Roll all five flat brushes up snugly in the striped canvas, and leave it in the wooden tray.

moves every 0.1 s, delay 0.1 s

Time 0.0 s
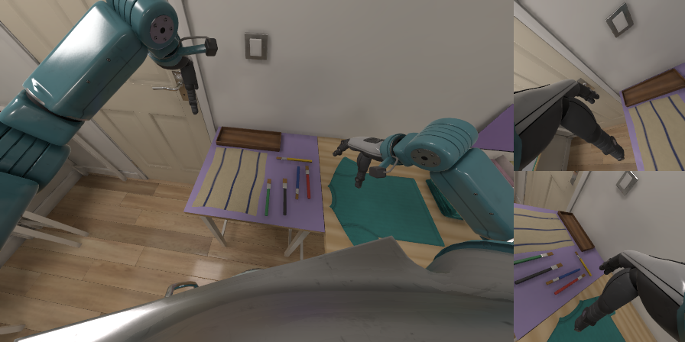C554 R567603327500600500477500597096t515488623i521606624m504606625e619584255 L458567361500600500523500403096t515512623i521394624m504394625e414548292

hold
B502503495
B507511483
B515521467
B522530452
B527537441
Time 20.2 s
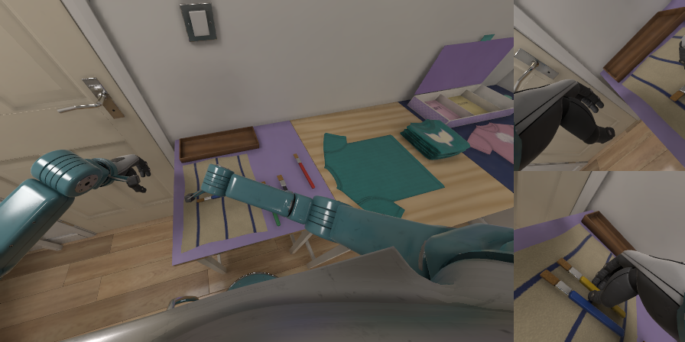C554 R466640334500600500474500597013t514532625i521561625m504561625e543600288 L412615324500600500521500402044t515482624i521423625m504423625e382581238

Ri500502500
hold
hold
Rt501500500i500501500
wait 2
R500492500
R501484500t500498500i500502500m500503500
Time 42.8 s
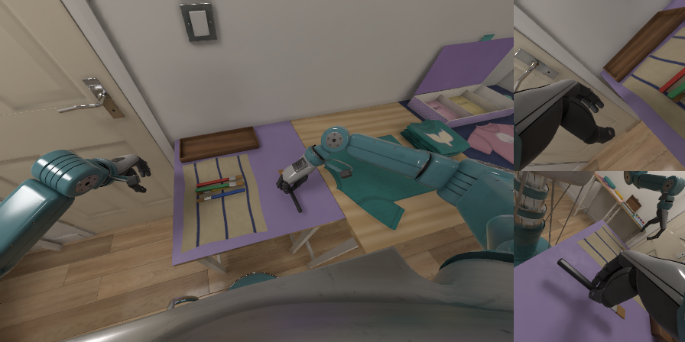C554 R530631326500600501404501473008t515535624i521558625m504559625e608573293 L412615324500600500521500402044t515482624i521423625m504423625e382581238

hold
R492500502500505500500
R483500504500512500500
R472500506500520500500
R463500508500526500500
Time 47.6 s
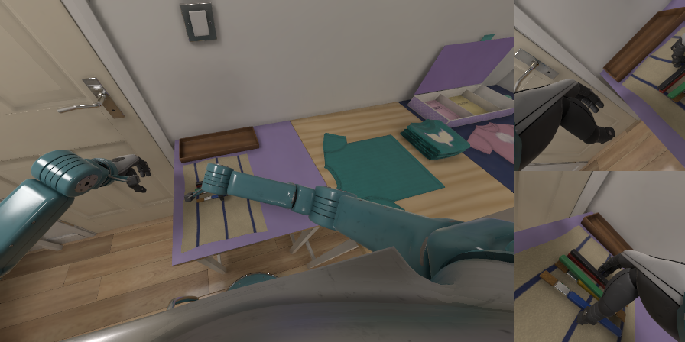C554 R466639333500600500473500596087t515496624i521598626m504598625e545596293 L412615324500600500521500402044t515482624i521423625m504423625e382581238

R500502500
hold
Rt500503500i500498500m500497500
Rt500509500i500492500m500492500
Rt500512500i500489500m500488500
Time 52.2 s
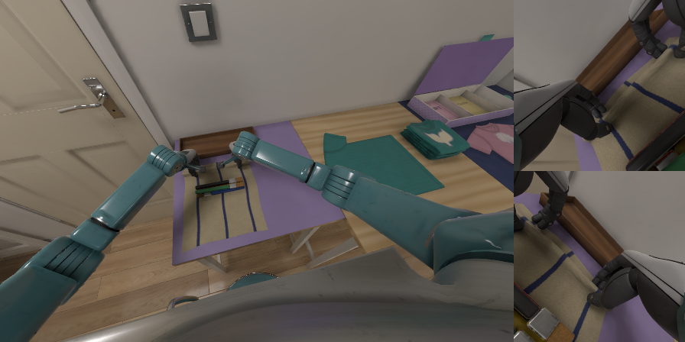C554 R482640362500600500468500595014t515530625i521559626m504560625e554590302 L440640352500600501511501401018t514472624i521438625m504439625e410593262

R502505496t500506500i500492499m500495500 L500504496t501496500i500505500m500505500
R502505495t500506500i500493499m500495500 L500504495i500505500m500505500
R502505496t500506500i500494499m500495500 L499504495t500496500i500505500m500505500
R502505497t500506500i500495499m500495500 L499504496t500497500i500506500m500505500
Rt500502500m500495500 L499504497t500496501i500506500m500505500
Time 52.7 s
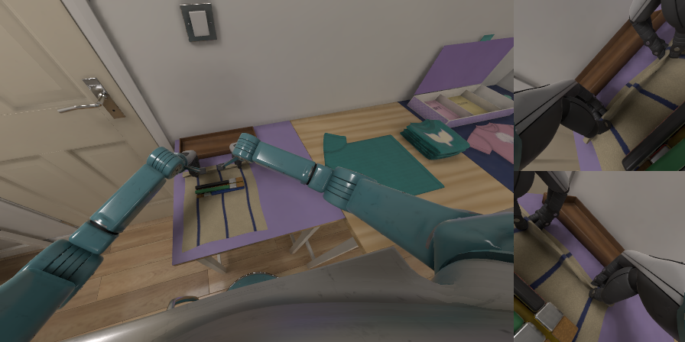C554 R482640360500600500468500595000t515538625i521552626m504553626e555591302 L441640351501600502511502401007t515467624i521444626m504445625e409593261

R501504498t500503499i499496499m500499500 Lt500496500i500506499m500505500
R502501496t501514495i498489496m500496497 L500500496t500496500i500506498m500505500
R502497495t503525490i498482493m500493496 L500496495t500494500
R502489493t504532485i497478489m501491494 L500489493
R502483492 L501482492t500497499i500501500
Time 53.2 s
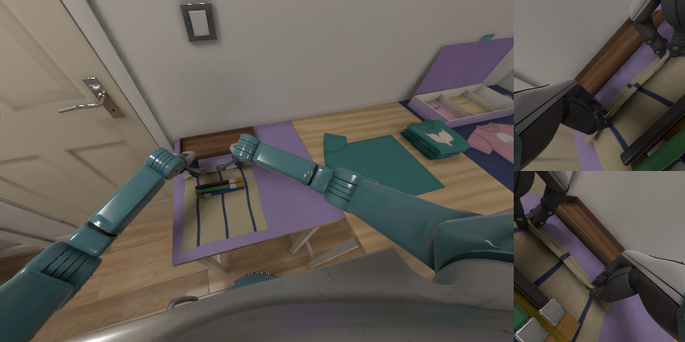C554 R482639358500600500468500595000t514539625i520551626m504550625e556591301 L441639349500600501512501401000t515464625i522450625m504451626e409594260

R502484493 L501484493t501486495i499509497m500506497
R502488495 L501488495t502476490i497516493m501509495
Ri496479490 Lt503469486i497521490m501511494
R500498499 L500498499
Li494518491
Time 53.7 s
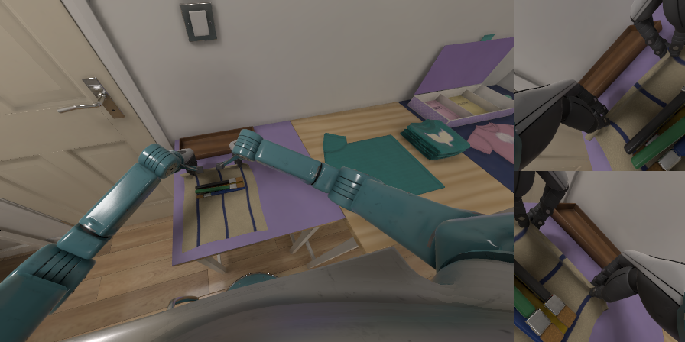C554 R483633355500600500468500595000t515540625i523551626m506550625e558591302 L441633346500600501512501401000t516462625i525451625m505452626e407593259

Li496520490
hold
hold
R502497494502500501500 L501497494502500501500e494499495
R503495487505500502500 L503494486505500502500
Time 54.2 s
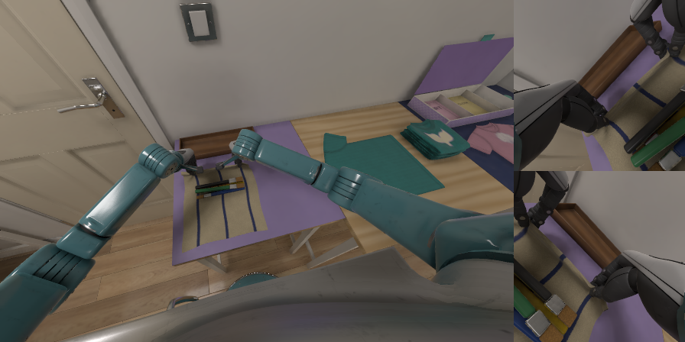C554 R483633355500600500468500595000t514540625i522550626m506550625e558591301 L442633346500600501512501401000t514461625i522450625m504452626e406593258

R505493478509500502500 L505492477509500503500
R507493473512500502500 L506492471512500503500
R507496471515500503500e522513484 L506495469515500503500
R507500472516500503500 L506500470516500503500
R506505476514500503500 L506506474514500503500
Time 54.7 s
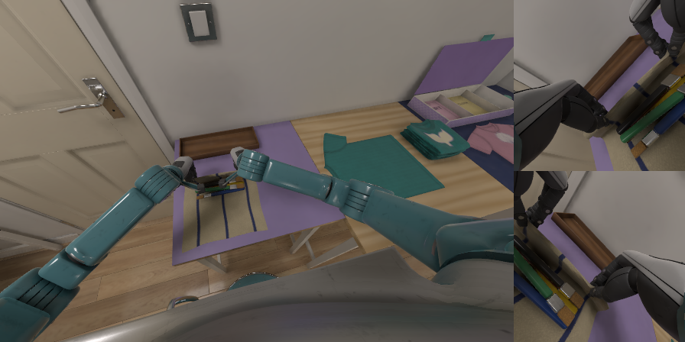C554 R486630344496598520469479593000t514540625i522550626m506550625e568597294 L444629334495598521511521403000t514461625i522450625m504452626e401598242

R505508480511500503500 L505509479511500503500
R504510485508500502500 L503510484508500502500
R503509489506500501500t504530486m499492496 L503509488506500501500
R501506494t503521491i498487494m499497498 L501507493503500501500t503480491i498512494m501504496
R501503497t502503497i499503499m499507500 L500504497t502497497i499496499m500492499
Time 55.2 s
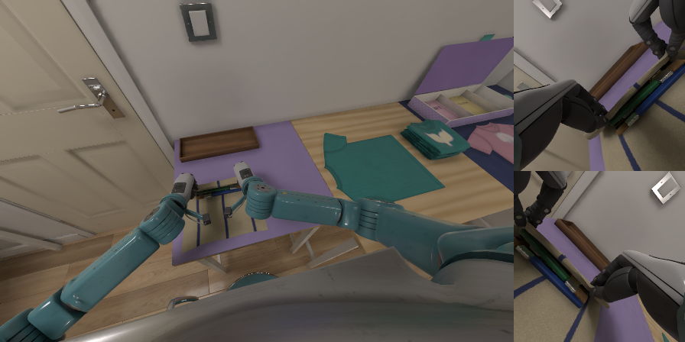C554 R488633336492593536470463588000t514540625i522550626m505550625e572601287 L446633325492593537510537408000t514461625i522450625m504452626e401601231

R501501495496500499500t501490499i499513500m499512500 L501501496496500499500t501509500i500486500m500487500
R502501491492500498500t500487500i498513499m499513500 L502501492492500498500t500512501i499484501m500483501
R502500487489499498500t500485501i498514499m500511501 L502500489488500498500t500513501i498486500m500487500
R503502486487499497500t500493501i499507500m500505501 L503502487486500497500t500506501i499494500m500494500e495495509
R503505485487500497500t500499501i499502501 L504505486486500497500t500502500i499499500
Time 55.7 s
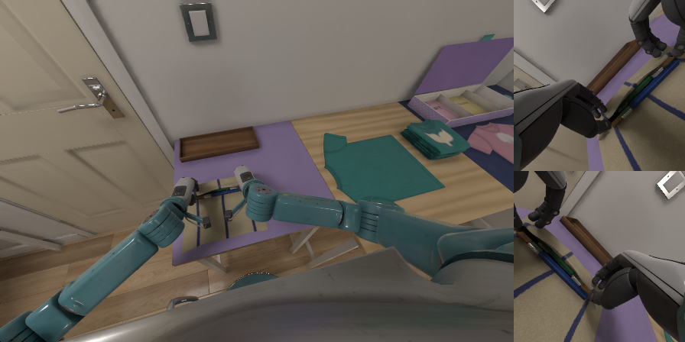C554 R489634331494597525468474591022t515528624i521565625m504565625e572601287 L447634321494597525511526404022t515471624i521434626m504434625e400600233

R503508485487500497500t500501500 L504508485487500497500i500501500
R504509483489500497500e499500500 L504509483489500497500t500499500
R504507482491500498500 L504507482492500498500
R504506483493500499500 L504506484494500499500
R503504486495500499500 L504504487496500499500
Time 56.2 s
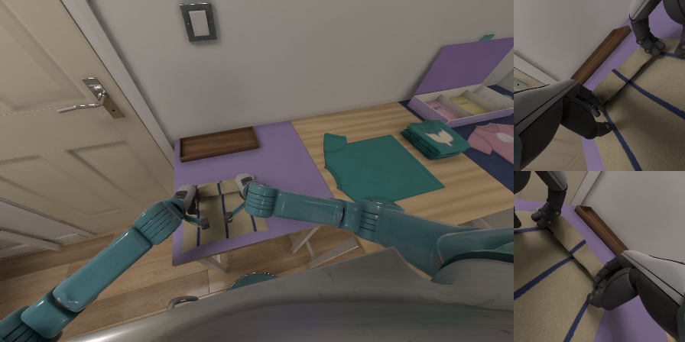C554 R490637323499600507468493594022t515528624i521565626m504565625e572602286 L449637313498600508512508401022t515472625i521434625m504434625e400600233

R502502492 L502502492
hold
hold
hold
R501499495t500495500i500506500m500506500 L501499495t500506500i500495500m500495500
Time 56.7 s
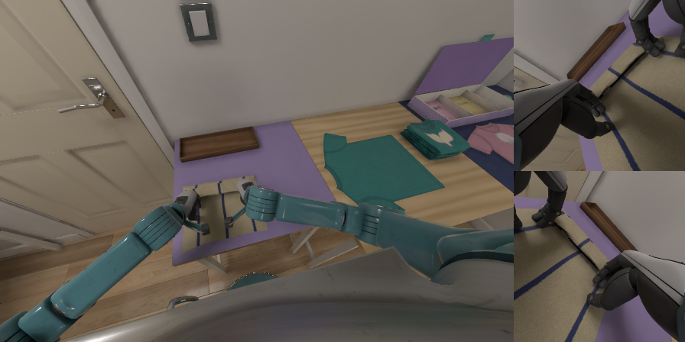C554 R491638319499600503468497595022t515528624i521565626m504565625e572602285 L450639309499600504512504401022t515472625i521434625m504434625e400600232

R503497488t500489500i500511500m500511500 L503497488499500500500t500511500i500489500m500489500
R506494477499500500500i500511500m500511500 L506494476498500499500t500511500
R507492468498500499500 L507492467498500499500
R508494466497500499500t500497500e504504490 L508493463498500500500e495498482
R507498469e504504491 L507498467498500500500
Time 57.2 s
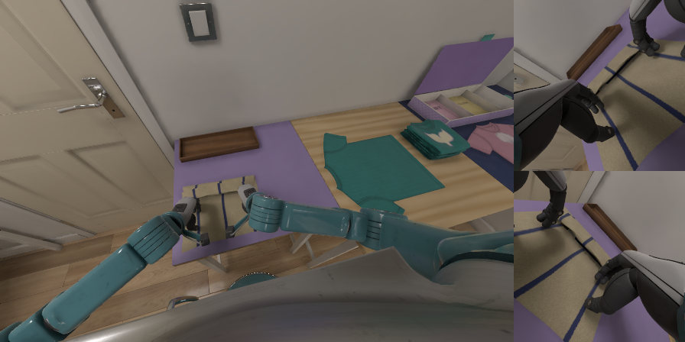C554 R494636308500600501468499595044t515518624i521577626m504577625e574604281 L452636298500600502512502401044t515483625i521424625m504424625e398600225

R505507481 L505506480
R502513493 L502513492
R500514500 L500514499
R499511501 L500512500
R500506500
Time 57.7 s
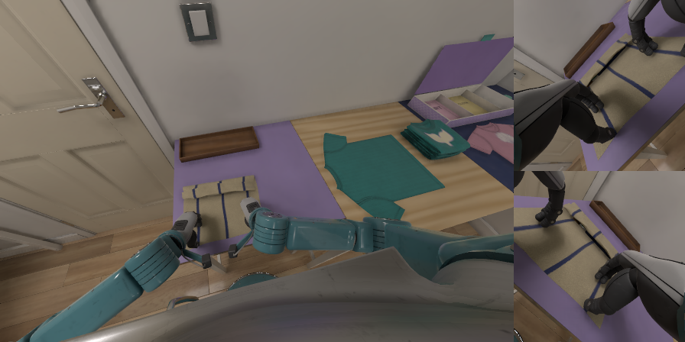C554 R495640302500600500468500595045t515517624i521577626m504577625e576605278 L454640290500600501512501401045t515483625i521424625m504423625e398600221

hold
Rt500505500i500494500m500495500 Lt501494500i500505500m500505500
hold
Rm500495500 Li500505500m500505500
Rt501505500i500494500m500495500 Lt500495500i500505500m500505500
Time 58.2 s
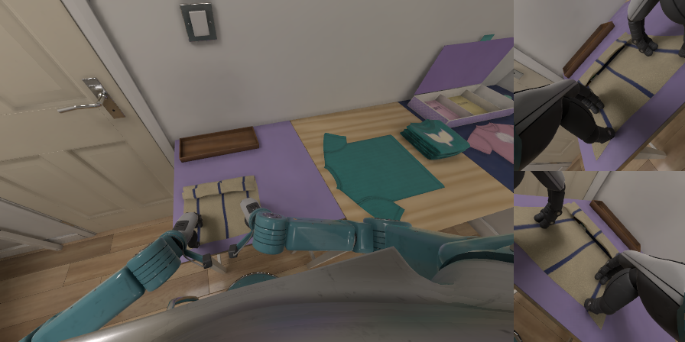C554 R495640302500600500468499595039t515519624i521573626m504573625e576605278 L454640291500600500512500401039t515481625i521427625m504427625e398600222

Ri501494500m500495500 Lt500495500i500505500m500505500
Rt501504500i501494500m500495500 Lt500495500i500505500m500505500
Rt500504500i500493500m500495500 Lt501494500i500505500m500505500
Rt500505500i500493500m500495500 Lt501493500i500506500m500505500
R500504500499500499500i500493499m500495500 Li500506500m500505500
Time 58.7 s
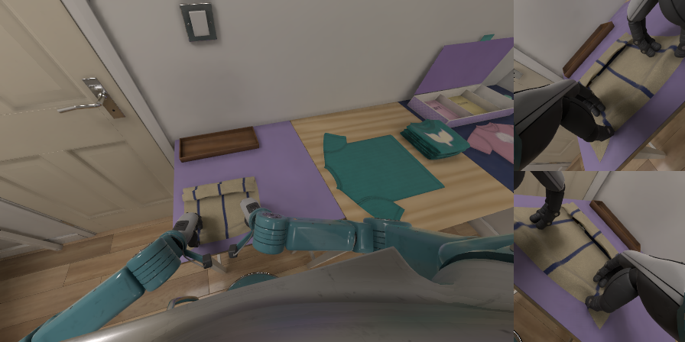C554 R495640302500600501468499595028t515523624i521567626m504566625e576605278 L454640291500600500512500401030t515479625i521433626m504434625e398600222

Rt500505500i500492499m500495500 Lt500492500i500506500m500505500
Rt500505500i500493500m500495500 Lt500492499i500506500m500505500
R501504500t500505500i500495500m500495500 Lt501491499i500506500m500505500
Rt501506500i500494500m500495500 Lt501491499i500506500m500505500
Rt500505500i500493500m500495500 Li500507500m500505500
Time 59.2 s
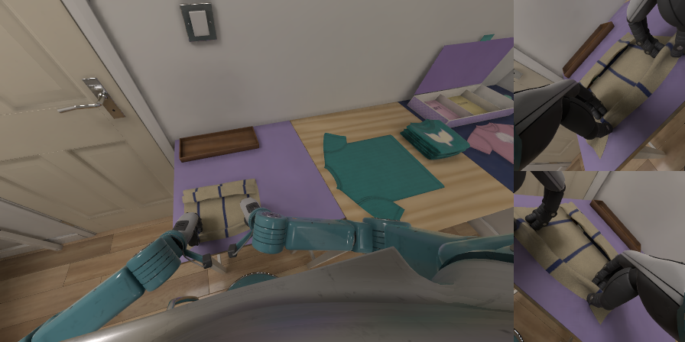C554 R495640302500600500468500595014t515530625i521558626m504558625e575605278 L454640291500600501512501401014t515471625i521442626m504442625e398600221

Rt500506500m500495500 Lt500495500i500507500m500505500
Rt500506500i500493499m500495500 Lt500496500i500508499m500505500
Rt500506500i500492498m500494500 Lt500495500i500503499m500506500
Rt500506500m500494500 Lt500495500m500506500
Rt500506500m500495500 Lt500495500m500505500
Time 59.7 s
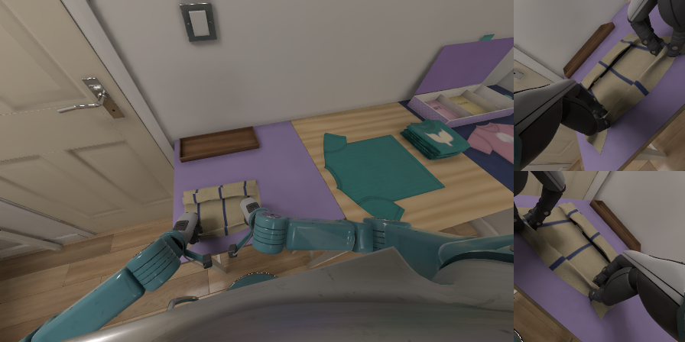C554 R495640302500600500468500595000t515537625i522550626m504551626e575605278 L454640291500600501512501401000t515464624i521449626m504450626e398600221

Rt501512496i498491497m500496498 Lt500495499i499505499m500502499
Rt503524491i497484493m501492496 L499505500t501484494i499513495m501505497
Rt504533485i496479490m501489494 Lt503474489i498520492m501509495
Lt503470486i497521490m501510494
Rt504532485m500490494 Lt503471487
